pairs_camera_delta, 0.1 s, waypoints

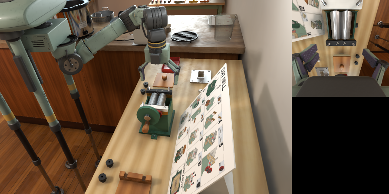R 53 -64 871, 9 79 60, -97 -7 25, 120. Base. Camera 645, -9 -80 -60

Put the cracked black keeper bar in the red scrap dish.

position x=+0 y=+33 z=+16 rotation rx=-0.3 ry=+0.2 rz=+0.5 | base forward=+0 left=+0 turn_left=+0.0
